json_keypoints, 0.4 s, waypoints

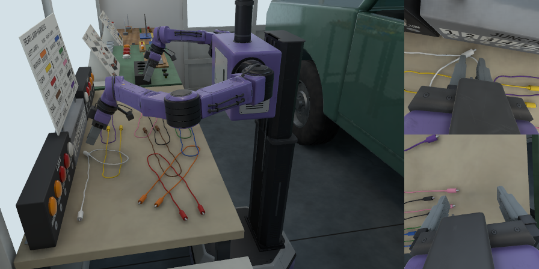R 401 -410 120, 42 0 -91, 0 -100 0, 94. L 617 112 64, 50 0 -87, 0 -100 0, 23. Base. Camera 423 1214 626, -16 -87 -46, -98 18 0
{"right": {"points": [349.9, -410.4, 228.8, 400.8, -353.0, 120.3, 400.6, -467.0, 119.8]}, "left": {"points": [557.0, 112.3, 167.8, 617.0, 90.8, 63.9, 617.2, 133.8, 64.0]}, "base": [0.0, 0.0, 0.000]}

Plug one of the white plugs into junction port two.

{"right": {"points": [350.3, -409.3, 229.0, 401.2, -352.0, 120.5, 401.0, -466.0, 120.1]}, "left": {"points": [528.1, 139.4, 186.7, 580.5, 100.7, 82.9, 592.7, 149.2, 83.0]}, "base": [0.0, 0.0, 0.001]}
